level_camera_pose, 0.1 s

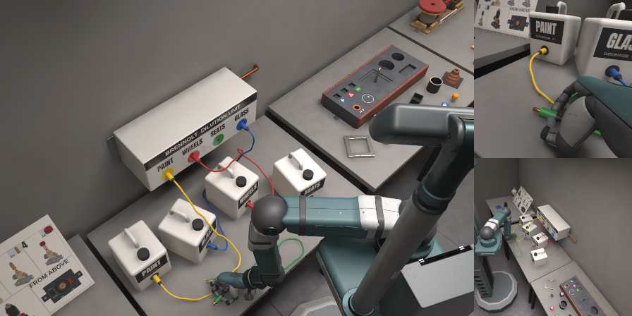R -57 1468 531, -38 82 -43, -74 0 67, 3, tips 18 34 106, 18 59 108, 6 44 67. Base. Camera 1469, 0 79 61, 100 0 0
R486867383462582457426500567003t500500500i500500500m500500500 B500500500

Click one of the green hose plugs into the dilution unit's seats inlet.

R487863383463582457426502567000t503523486i505478485m500500497
